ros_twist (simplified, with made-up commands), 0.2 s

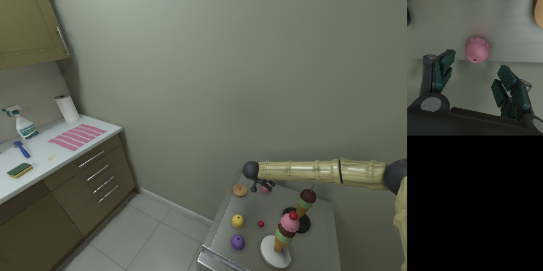R 816 -322 89, 40 -50 -77, 78 62 0, 78. Base. Camera 139 1 853, 83 2 -56, 2 -100 0

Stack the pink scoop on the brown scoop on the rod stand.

twist: {linear: {x: 0.033, y: -0.045, z: -0.073}, angular: {x: 0.00, y: 0.00, z: 0.00}}
gripper: {position: 0.078}
cmd_vel: {linear: {x: 0.000, y: 0.000}, angular: {z: 0.00}}
